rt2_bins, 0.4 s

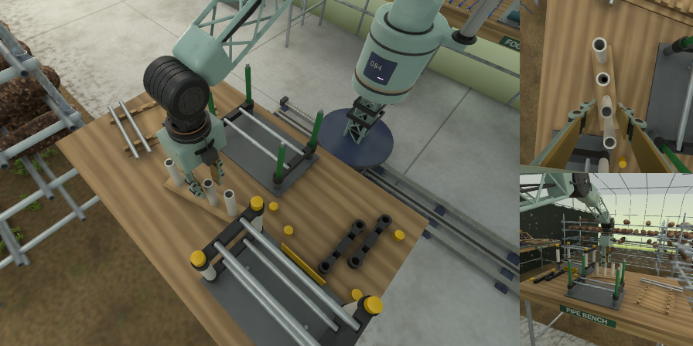R 1081 -42 129, 0 0 -100, -100 0 0, 49. Camera 1248 312 777, -39 -36 -85, -69 72 1

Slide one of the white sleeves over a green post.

0 128 128 128 128 128 128 250
